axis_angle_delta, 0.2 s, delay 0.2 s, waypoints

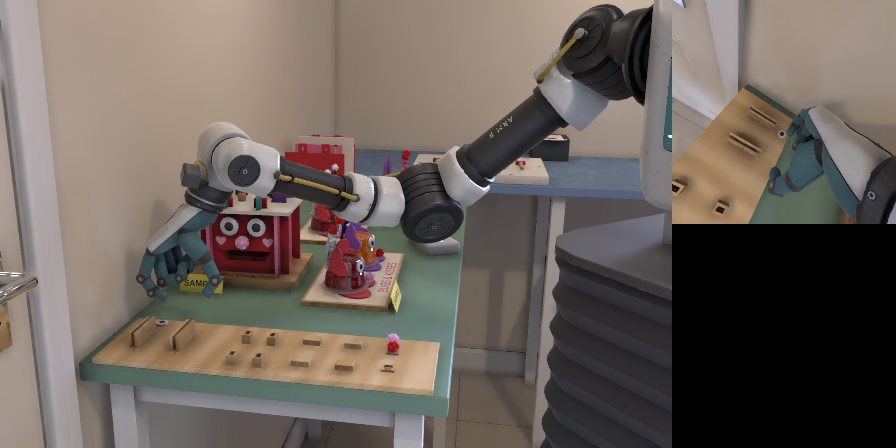R 508 -484 52, -10 26 -96, 77 -59 -23, 35, tips 16 10 116, 16 78 110, 6 43 74, -10 40 66, -21 39 59. Base. Camera 784 486 434, -46 -85 -27, -88 48 0

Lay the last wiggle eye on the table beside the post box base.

position: 1.4 -1.0 -0.7; rotation: -0.94 -0.34 -0.10 9.2; gripper: 1.9; thumb: 0.0 1.1 -1.1; index: 0.2 -1.1 -0.4; middle: 0.0 0.0 -0.1; ring: 0.0 0.0 0.0; little: 0.0 0.0 0.0
base: 0.0 0.0 0.0
